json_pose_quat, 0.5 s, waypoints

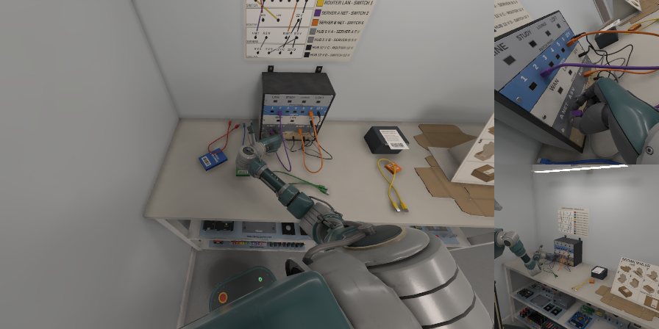R 608 -341 84, 87 -38 -31, -40 -91 0, 2, tips 15 35 125, 16 61 126, 6 43 74, -10 40 66, -21 39 61. Base. Camera 120 -30 633, 53 -21 -82, -37 -93 0
{"arm": {"position": [0.608, -0.341, 0.084], "rotation": [0.123, 0.792, -0.166, 0.574], "gripper": 0.002, "thumb": [0.015, 0.035, 0.125], "index": [0.016, 0.061, 0.126], "middle": [0.006, 0.043, 0.074], "ring": [-0.010, 0.040, 0.066], "little": [-0.021, 0.039, 0.061]}, "base": [0.000, 0.000, 0.000]}

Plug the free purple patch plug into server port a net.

{"arm": {"position": [0.609, -0.343, 0.084], "rotation": [0.122, 0.792, -0.166, 0.575], "gripper": 0.000, "thumb": [0.022, 0.080, 0.097], "index": [0.026, 0.017, 0.097], "middle": [0.006, 0.043, 0.071], "ring": [-0.010, 0.040, 0.062], "little": [-0.020, 0.039, 0.057]}}
